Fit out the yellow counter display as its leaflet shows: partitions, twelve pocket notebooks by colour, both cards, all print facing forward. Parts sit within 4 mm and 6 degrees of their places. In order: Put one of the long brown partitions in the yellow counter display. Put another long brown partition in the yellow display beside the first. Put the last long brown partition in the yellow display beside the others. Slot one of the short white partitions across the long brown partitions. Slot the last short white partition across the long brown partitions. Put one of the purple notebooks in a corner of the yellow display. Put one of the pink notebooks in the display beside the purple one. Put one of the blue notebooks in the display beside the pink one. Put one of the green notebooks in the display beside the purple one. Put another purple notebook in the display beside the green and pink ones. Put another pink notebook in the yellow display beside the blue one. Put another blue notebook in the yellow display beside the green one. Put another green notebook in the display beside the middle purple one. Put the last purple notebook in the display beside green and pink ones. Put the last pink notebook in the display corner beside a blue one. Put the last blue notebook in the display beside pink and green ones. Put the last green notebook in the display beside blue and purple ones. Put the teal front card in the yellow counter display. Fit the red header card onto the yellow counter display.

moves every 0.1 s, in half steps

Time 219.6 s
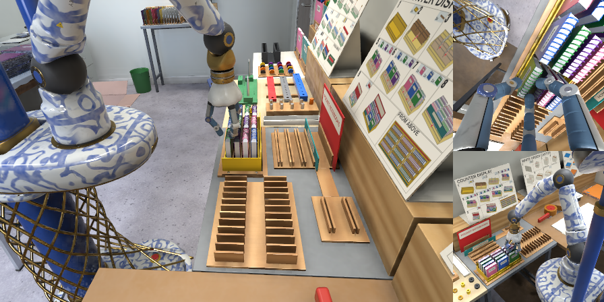C533 R497595424503600500600497491027t500478648i518512647m482512646e447476391

R569460521498500496500t500501499i498498500m501498500
R598480529500500494500t500502499i499498500m501498500
R616494535499500492500m501498500
R621500537499498492500
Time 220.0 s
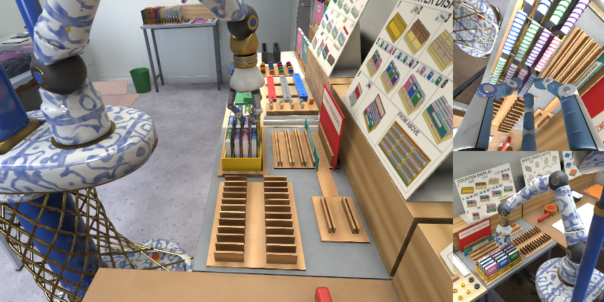C533 R515590430506600500599494491024t500480647i517510647m483510646e455482393

R621502537498500490500t500501500e568562524
R623502536500500489500
R624502538500500489500
R621506537500500489500
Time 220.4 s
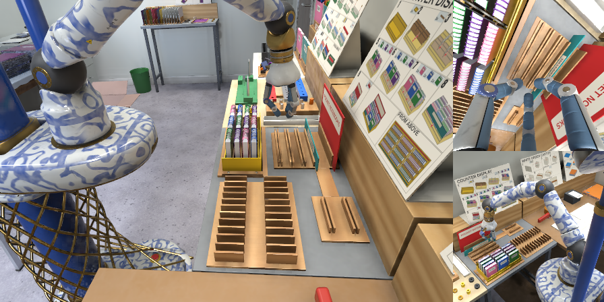C533 R541590437511599499599489491023t500481647i517510647m484510646e470496400

R614514536500500489500
R590538526498500490500
R563564517
R532578511500500494500
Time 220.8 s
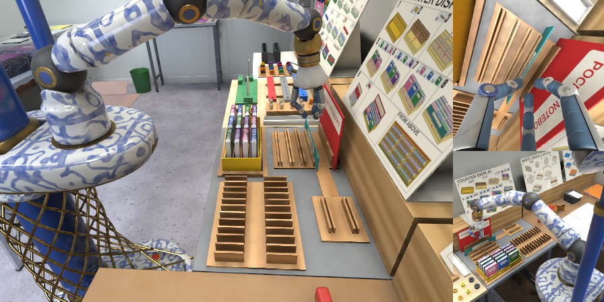C533 R560597443515599498598485492022t500481647i517510647m484510646e480514410

R512578504
R500560500
R499540498e507520495
R499522498e504512494
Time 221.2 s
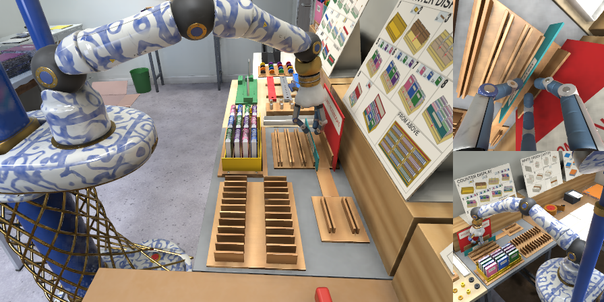C533 R562610443517599498598483492022t500481647i517510647m484510646e482521411

R500512500
hold
R500504500
hold
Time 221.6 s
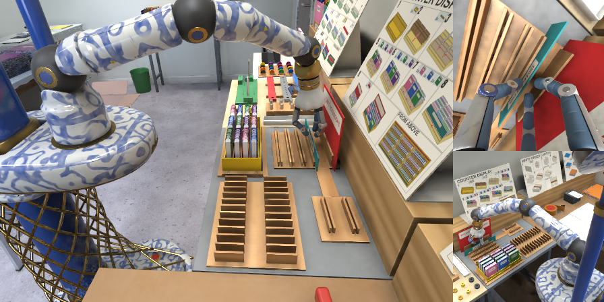C533 R562612443517598499598483492022t500481647i517510647m484510646e483522411

hold
hold
R497504499t500506500i495497500m504498500
R497508497
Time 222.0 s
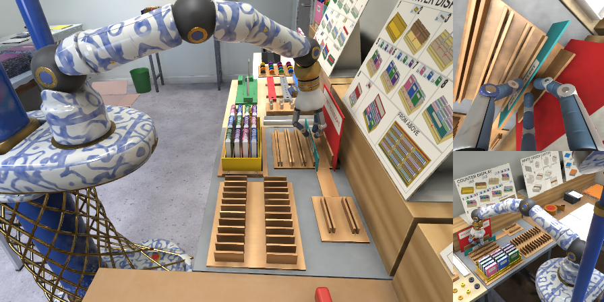C533 R562612443517598499598483492020t500482647i516509647m484509646e483522411

R497510497t500506499m504498500
R499510498t500506499i495497499m504497500
R500508500t500505500i495497500m504497500
R500504500t500504500m504497500
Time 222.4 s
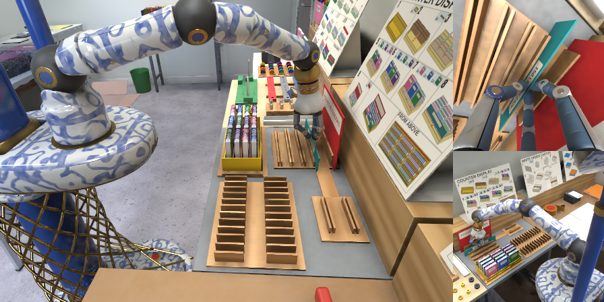C533 R561614443517598499598483492007t500490647i510506647m490506647e483522411

R500502500t500499500i496497500m504497500
Ri495496499m505497499
Ri495496499m505496499
Rt500506497i493495496m506496496
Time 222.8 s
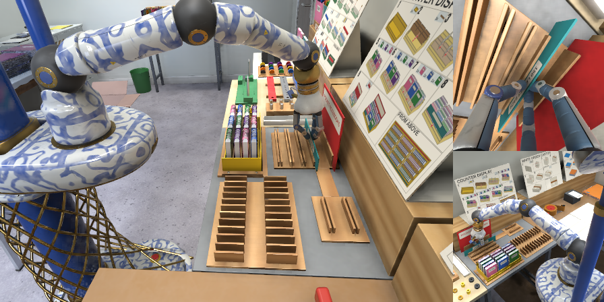C533 R561615443517598499598483492003t500487647i506504648m493504647e483523411

Rt500516492i483489487m517490488
R500496500t500525485i473484476m527485477
R500478500t500526483i471483473m529484474
R497456499t500525484
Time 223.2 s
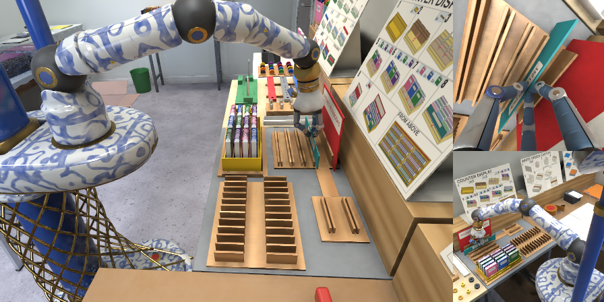C533 R561612443517599499598483492000t500491646i505504646m494504646e483522411

R485438500i472483474
R468424502m528483475
R450406505
R436398507499500498500e451404475
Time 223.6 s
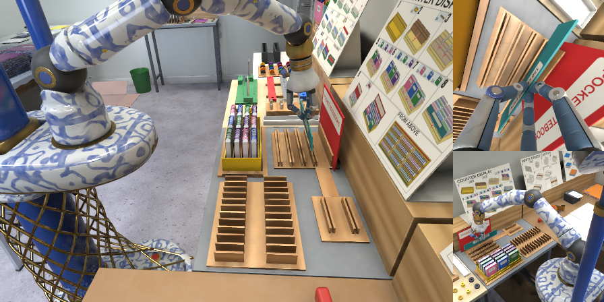C533 R555598443518598499598482491000t500491646i505504646m494504646e477507408

R412412508498500494500
R389436509499498492500
R373466511499498487500
R365488512498498486500
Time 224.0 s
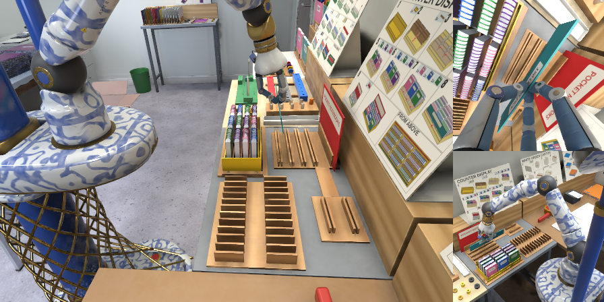C533 R535584445526597498596474493000t500491646i505504646m494504646e461484405

R360500512498498486500e401416523
R362502511498498486500e401428532
R362502511498498484500e396438542
R366502511498498484500e399450543
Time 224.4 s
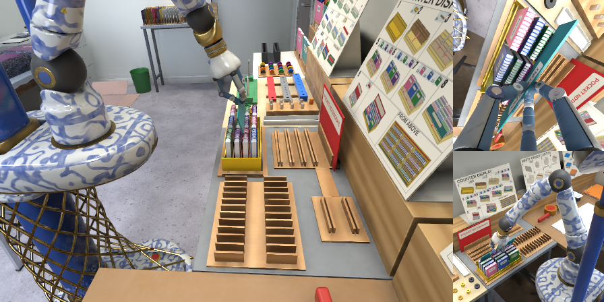C533 R503584449540592497591460495000t500491646i504504646m494504646e439468412

R385512510499498487500
R412524506501498491500
R451548503500500496500
R483566500
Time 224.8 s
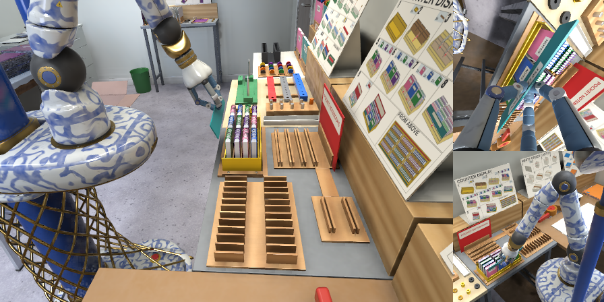C533 R488590450547588498588453495000t500491646i504504646m494504646e430465419

R501566502
R503552501
R502532499
R502516499
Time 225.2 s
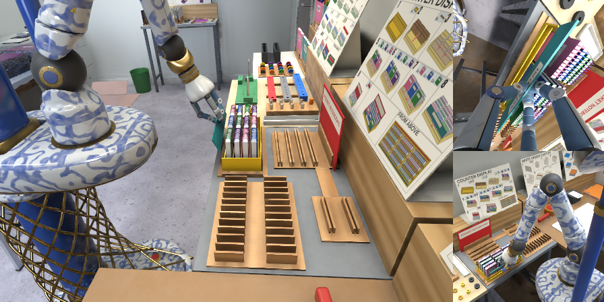C533 R489600450546589497589454495000t500491646i504504646m494504646e442471421

R499506498
R499502498
hold
hold
hold
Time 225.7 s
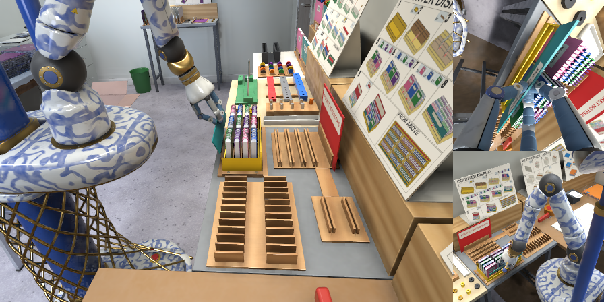C533 R489601450546589498589454495000t500491646i504504646m494504646e443471421

R504520498499496498500
R506538498500494496500
R505536496
R501524493
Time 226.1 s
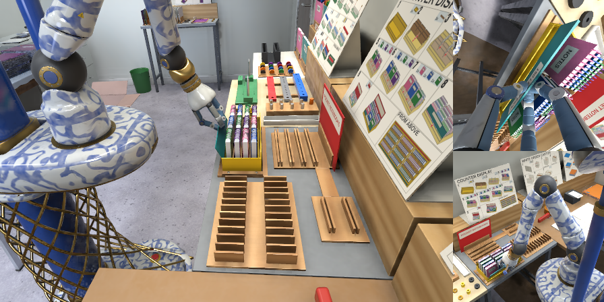C533 R490606449548588499588452497000t500491646i504504646m495504646e450476421

R502520495500504500500
R506520498500506500500
R509514501500506500500
R508508503
